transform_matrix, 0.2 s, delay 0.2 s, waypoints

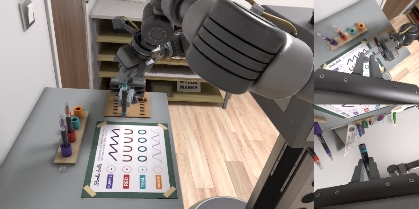R 551 -39 1023, 15 99 0, -99 15 0, 14. L 553 -35 1115, 33 -38 -86, -75 -66 0, 14. Base. Camera 573 623 1481, -15 -81 -57, -99 12 9
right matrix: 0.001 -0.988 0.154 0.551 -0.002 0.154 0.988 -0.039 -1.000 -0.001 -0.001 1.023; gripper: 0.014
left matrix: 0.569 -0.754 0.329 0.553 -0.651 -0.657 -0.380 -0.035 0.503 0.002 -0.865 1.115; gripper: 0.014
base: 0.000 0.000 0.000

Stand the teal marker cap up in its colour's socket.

right matrix: 0.001 -0.988 0.155 0.551 0.016 0.155 0.988 -0.038 -1.000 0.001 0.016 1.033; gripper: 0.000
left matrix: 0.566 -0.754 0.333 0.552 -0.654 -0.657 -0.375 -0.036 0.502 -0.006 -0.865 1.092; gripper: 0.000
base: 0.001 0.000 0.000
